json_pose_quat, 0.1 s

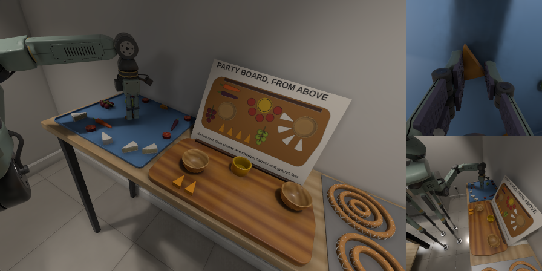R 685 -39 40, 0 0 -100, 76 65 0, 23. Base. Camera 83 -346 435, 81 1 -58, 13 -98 16
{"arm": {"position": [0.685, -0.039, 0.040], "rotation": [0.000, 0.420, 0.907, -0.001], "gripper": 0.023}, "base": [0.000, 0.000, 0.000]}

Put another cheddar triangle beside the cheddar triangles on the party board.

{"arm": {"position": [0.669, -0.057, 0.071], "rotation": [0.000, 0.489, 0.873, -0.001], "gripper": 0.018}}
